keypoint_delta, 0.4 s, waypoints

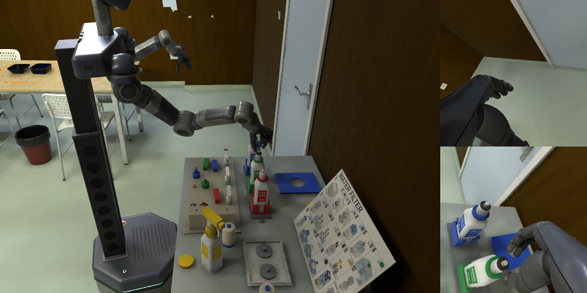R 165 758 1203, 4 100 -2, 69 -1 72, 29, tips 15 25 124, 24 69 125, 7 69 125, -10 41 63, -21 39 57. L -218 673 1932, 0 100 0, -59 0 -81, 96, tips 15 12 123, 21 -106 124, 4 -106 125, -13 -107 122, -28 -104 102. Base. Camera 986, 0 53 85, 100 0 0

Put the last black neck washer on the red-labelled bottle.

R481495490494500513502500487t500500500i500499500m500500500r500500503l500500503 L500500500 B500500500
